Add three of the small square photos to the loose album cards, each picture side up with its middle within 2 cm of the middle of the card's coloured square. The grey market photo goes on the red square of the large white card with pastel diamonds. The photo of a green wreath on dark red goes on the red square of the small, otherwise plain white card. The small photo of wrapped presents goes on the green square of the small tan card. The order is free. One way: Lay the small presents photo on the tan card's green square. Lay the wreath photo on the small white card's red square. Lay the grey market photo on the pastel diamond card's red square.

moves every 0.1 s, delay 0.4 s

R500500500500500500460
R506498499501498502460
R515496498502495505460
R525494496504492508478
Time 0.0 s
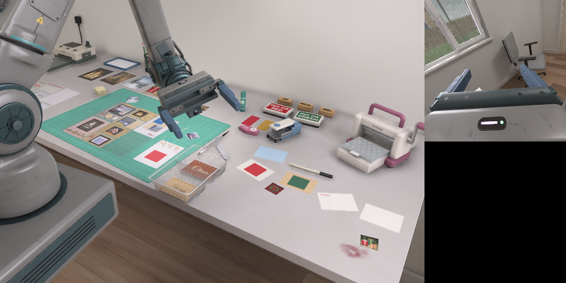C531 R499583404543507410413528460110e450497433

R533494495505489511500
R539493494506487512500
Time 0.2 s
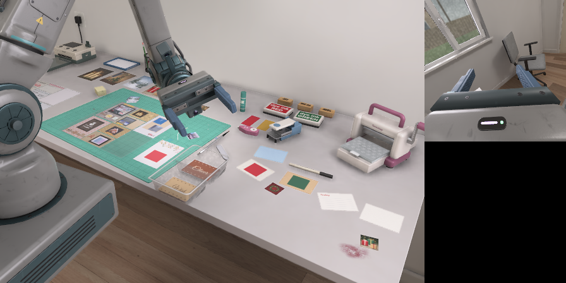C531 R499583404543507410413528460077e450497433

R544493493507487512500
R547495494507487512500
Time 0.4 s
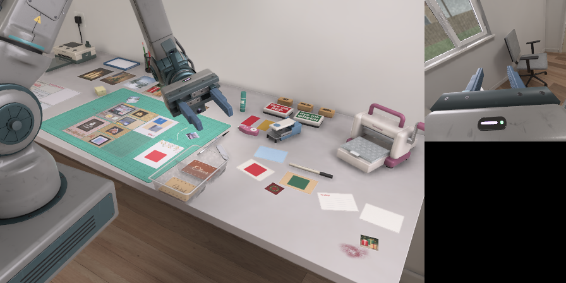C531 R503582403546511412413525457048e450495431

R548496494506487513500
R548497494506486513500
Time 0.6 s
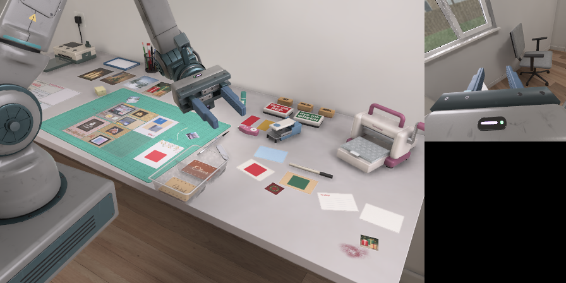C531 R510580402552518417415519451048e449492426

R548497493507486512500
R548498494507487512500
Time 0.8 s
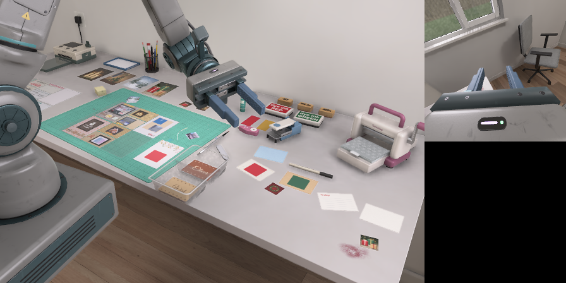C531 R520579401557527423418515445048e449489420

R549499494506487512500
R549500494506486513500
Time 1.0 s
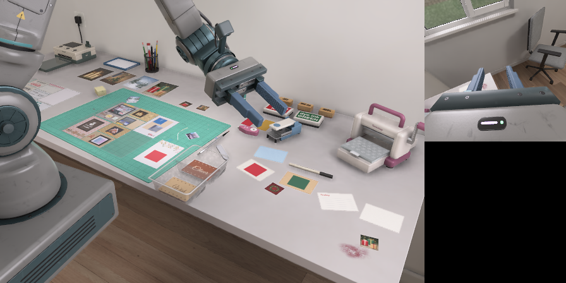C531 R530578399561536429422509438048e449487415

R548500494507486513500
R548501494507487512500
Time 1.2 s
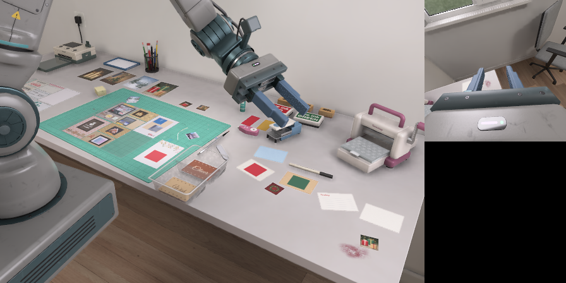C531 R539578398564544437428506431048e450485410

R549502495507487512500
R547502495506487512500
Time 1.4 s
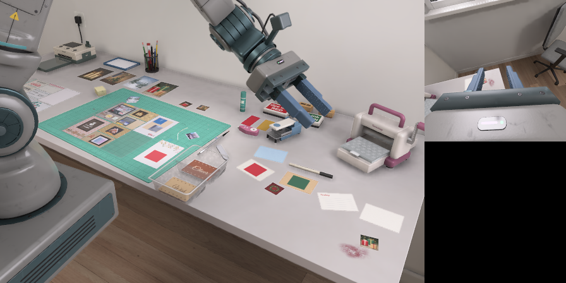C531 R550578397565552445434503425048e452485407

R544503495506487512500
R537504496506488511500
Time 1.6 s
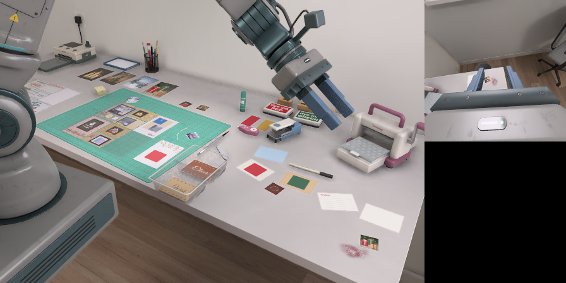C531 R559578395564561454441501419048e455486404

R528505497506490509500
R516503498504494505500
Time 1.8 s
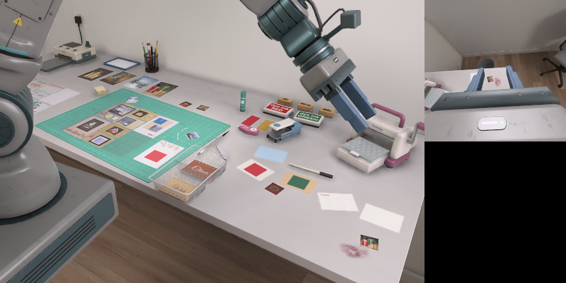C531 R569578394562569462449499414048e460488400

R506502500502497502500
hold
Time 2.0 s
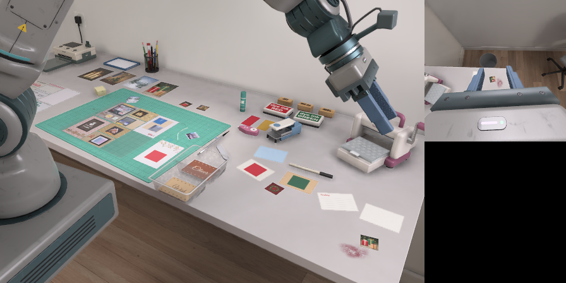C531 R578579393559575470457499410048e466491395

hold
R500500500
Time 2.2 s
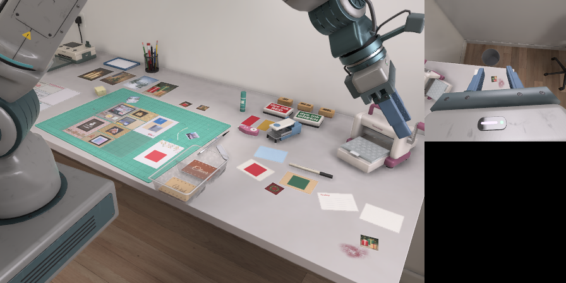C531 R583580393556580477462500407048e472494389

R500501500
R500504500e501505497
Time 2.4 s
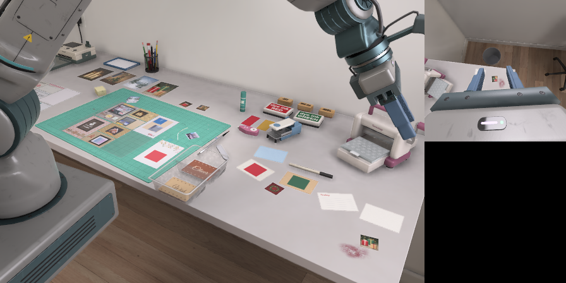C531 R584580393555580479464500407048e473495387

R500510500e501510497
R500514500e500515498
R500518500e500519500
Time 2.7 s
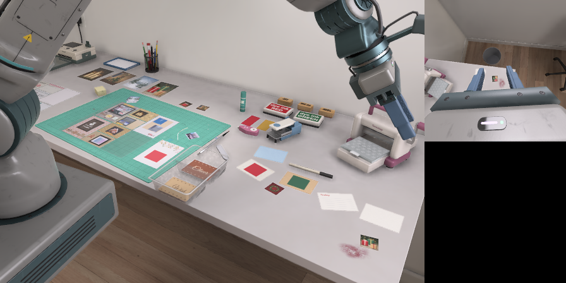C531 R584580393556580479464500407048e473495387

R500522500e500522500
R500526500e501523501
